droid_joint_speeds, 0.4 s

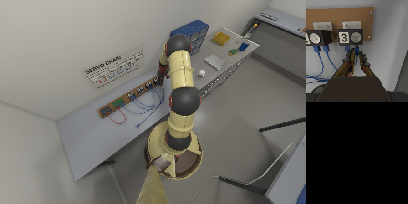R joints 30 27 35 80 0 37 -34, 559 -299 867, 0 0 -100, 8 -100 0, 14. Torso joints 255. Base. Camera 33 152 1728, 39 -26 -88, -55 -84 0

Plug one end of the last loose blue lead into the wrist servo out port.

[-0.04, 0.06, -0.04, -0.08, 0.00, 0.06, 0.04, 1.00, 0.000, 0.000, 0.000, 0.000]
